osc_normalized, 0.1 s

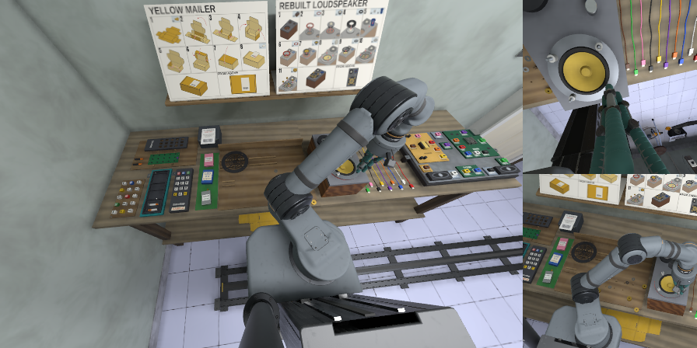R 376 -303 994, 0 0 -100, 50 -87 -1, 12. Base. Camera 8 162 1615, 52 -5 -85, -10 -100 0

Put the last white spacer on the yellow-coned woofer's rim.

[0.001, 0.000, -0.017, 0.000, 0.000, 0.000, 0.88, 0.000, 0.000, 0.000]
